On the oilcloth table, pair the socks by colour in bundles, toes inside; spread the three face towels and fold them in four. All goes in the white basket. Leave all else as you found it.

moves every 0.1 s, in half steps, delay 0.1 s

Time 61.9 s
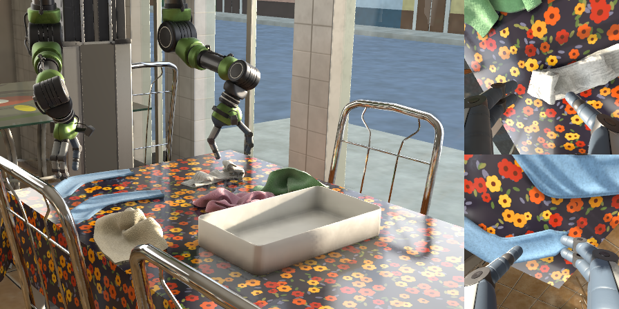C515 R390631704501600498476498403059t500461645i512538647m488538647e362547766 L504628749516599503404517479075t500547645i512454647m488454647e457549814

hold
hold
L491498496500494502500t500495500i500505500m500508500
L480498488499486504500m500510500
L464498478499478506500t500495500m500505500
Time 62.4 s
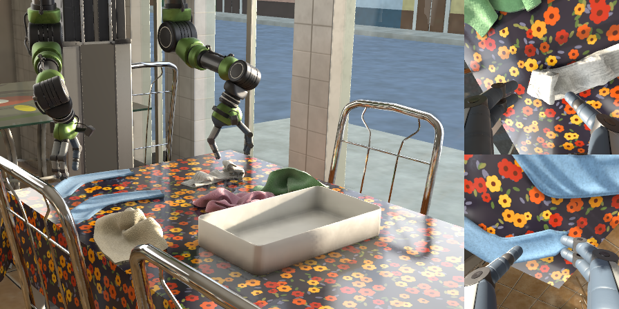C515 R390631704501600498476498403059t500461645i512538647m488538647e362547766 L504628748516599504404516477070t500544645i512456647m488458647e458549814

L453500470496470509500t500495500i500505500m500504500
L446500464496466511500t500495500i500505500
L443500461494464511500t500499500i500501500m500501500
L439502459494466509500t500494499i500504499m500506499
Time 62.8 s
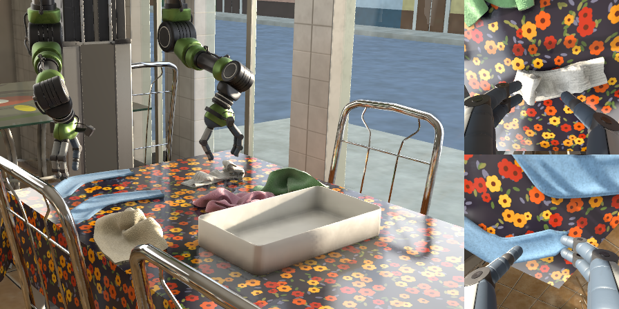C515 R390631704501600498476498403059t500461645i512538647m488538647e362547766 L494628742509600504410510458059t500539645i512462647m488463647e457549815

L439504459494466509500t500499500i500502500m500501500
L440512457494466509500t500495500i500504500m500504500
L442520455494468509500t500501500i500501500m500498500
L446530456492472507500t500501500
